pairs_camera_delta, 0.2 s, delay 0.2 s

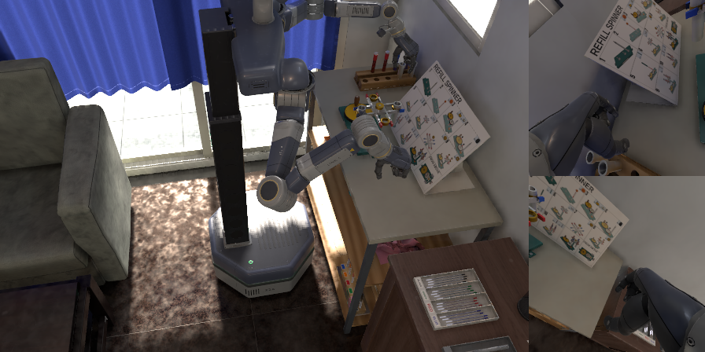R 379 -7 1363, 1 66 75, 99 -14 10, 33, tips 15 14 124, 15 79 125, 7 44 74, -10 40 66, -22 40 60. L 565 -443 1849, 1 66 75, -78 -46 42, 30, tips 15 -16 124, 15 -78 126, 6 -44 74, -10 -40 66, -21 -40 59. Base. Camera 2069, -2 -66 -75

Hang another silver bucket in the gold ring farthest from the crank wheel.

R: position x=+0 y=+0 z=+0 thumb thumb_x=+0 thumb_y=+0 thumb_z=+0 index index_x=+0 index_y=-1 index_z=+0 middle middle_x=+0 middle_y=+0 middle_z=+0 ring ring_x=+0 ring_y=+0 ring_z=-1 little little_x=+0 little_y=+0 little_z=+0 | L: position x=+25 y=-46 z=+70 rotation rx=-0.1 ry=-3.8 rz=-4.6 thumb thumb_x=+0 thumb_y=+0 thumb_z=+0 middle middle_x=+0 middle_y=+0 middle_z=+0 ring ring_x=+0 ring_y=+0 ring_z=+0 little little_x=-1 little_y=+0 little_z=-1 | base forward=+0 left=+0 turn_left=+0.0
